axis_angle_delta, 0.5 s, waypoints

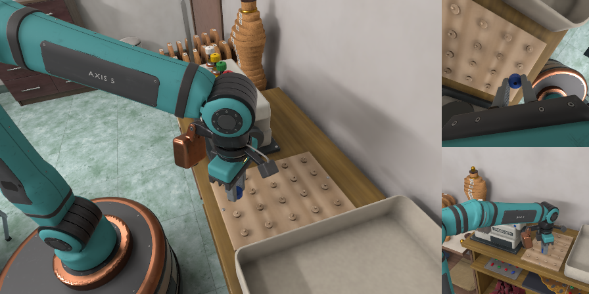R 473 -322 71, 0 0 -100, -89 -45 0, 24. Camera 300 -634 530, 32 67 -67, 87 -49 -8

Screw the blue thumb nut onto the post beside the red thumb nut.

position: 7.9 11.8 15.6; rotation: 0.00 0.00 1.00 29.6; gripper: 0.0
